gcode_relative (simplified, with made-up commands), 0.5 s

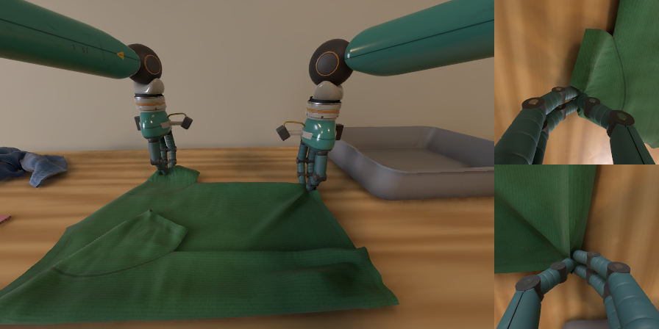R 531 -168 32, 1 0 -100, 100 0 1, 0, tips 0 -10 146, 12 4 146, -12 3 148. L 616 183 35, 0 0 -100, -100 1 0, 0, tips 0 7 146, 12 -5 146, -12 -5 147. Base. Head -3 27. Camera 199 -5 247, 89 -5 -45, -6 -100 0

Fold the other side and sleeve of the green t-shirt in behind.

T1 G91 G1 X-1.1 Y0.0 Z2.9
T2 G91 G1 X-1.3 Y0.3 Z5.0
